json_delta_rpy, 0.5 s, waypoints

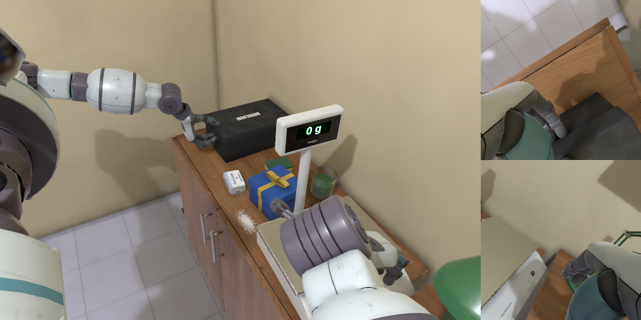R 537 -205 1101, 0 0 -100, 100 0 0, 119, tips 21 -14 152, 30 130 154, 6 130 155. L 625 646 915, 93 4 -38, 38 2 93, 33, tips 22 -34 152, 30 -86 154, 6 -89 154. Camera 220 -412 1644, 35 71 -62, 89 -45 -1

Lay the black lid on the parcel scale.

{"right": {"position": {"x": 0.1, "y": -0.1, "z": -0.2}}, "left": {"position": {"x": 0.1, "y": 0.0, "z": 0.1}, "rotation": {"roll": 0.0, "pitch": -0.1, "yaw": 0.0}, "grip": 0.11, "thumb": {"thumb_x": 0.0, "thumb_y": -9.0, "thumb_z": 0.8}, "index": {"index_x": 1.6, "index_y": 12.2, "index_z": -2.0}, "middle": {"middle_x": 0.0, "middle_y": 7.9, "middle_z": 1.1}}}
